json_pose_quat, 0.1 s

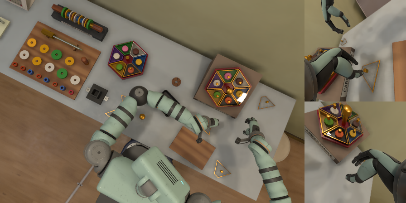R 531 -334 126, 0 0 -100, 99 10 0, 37, tips 13 15 104, 20 63 105, 5 64 105. L 468 -175 73, 0 0 -100, -64 77 0, 11, tips 13 -23 104, 13 -56 106, 5 -36 62. Base. Camera 256 75 1279, 15 5 -99, 46 -89 2
{"right": {"position": [0.531, -0.334, 0.126], "rotation": [0.002, -0.671, -0.742, -0.001], "gripper": 0.037, "thumb": [0.013, 0.015, 0.104], "index": [0.020, 0.063, 0.105], "middle": [0.005, 0.064, 0.105]}, "left": {"position": [0.468, -0.175, 0.073], "rotation": [0.002, -0.341, 0.940, -0.002], "gripper": 0.011, "thumb": [0.013, -0.023, 0.104], "index": [0.013, -0.056, 0.106], "middle": [0.005, -0.036, 0.062]}, "base": [0.000, 0.000, 0.000]}

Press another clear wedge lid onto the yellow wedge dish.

{"right": {"gripper": 0.036, "index": [0.020, 0.064, 0.105]}, "left": {"position": [0.469, -0.175, 0.063], "thumb": [0.013, -0.022, 0.104], "middle": [0.005, -0.037, 0.062]}}
